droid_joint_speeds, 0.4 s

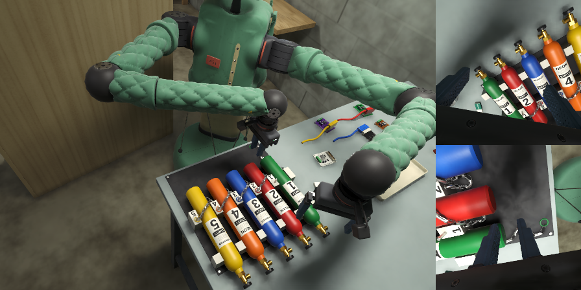R joints 99 6 -86 109 98 -92 -31, 539 236 89, 1 0 -100, -71 -70 -1, 26. L joints 113 54 -98 88 103 -101 34, 826 426 222, 0 0 -100, 0 -100 0, 110. Torso joints 452. Camera 1208 184 832, -65 -8 -76, -26 96 12

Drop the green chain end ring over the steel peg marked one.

[-0.02, 0.01, -0.01, 0.34, -0.01, 0.06, 0.35, 0.76, 0.00, 0.00, 0.00, 0.00, 0.00, 0.00, 0.00, 0.00, 0.000]
